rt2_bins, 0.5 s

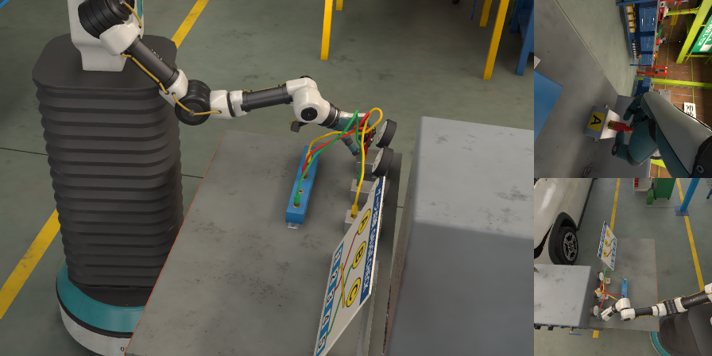R 707 -218 60, 61 -44 -66, 58 81 -1, 12, tips 18 28 107, 18 66 107, 6 43 73, -10 40 66, -21 39 59. Base. Camera 412 -1885 1214, 1 80 -60, 100 1 3

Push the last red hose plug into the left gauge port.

0 116 135 143 141 139 138 181 126 117 130 126 140 133 128 128 129 128 128 128 128 128 128 128 128 128
